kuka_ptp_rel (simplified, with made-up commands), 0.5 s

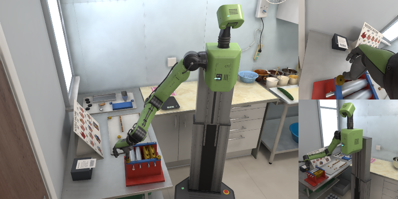R joints 6 40 80 -97 99, 385 -549 1002, -2 -5 -100, -31 -95 5, 43, tips 15 22 124, 24 79 126, 6 79 125, -10 40 66. Torso joints 934. Base. Camera 1412 -211 1973, -86 -14 -49, -14 99 -3

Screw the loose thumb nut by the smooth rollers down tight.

PTP_REL {A1 1.74, A2 -1.75, A3 0.12, A4 -0.45, A5 0.01}
GRIP(53.0)
SET_thumb({thumb_x 0.3, thumb_y -5.2, thumb_z 0.5})
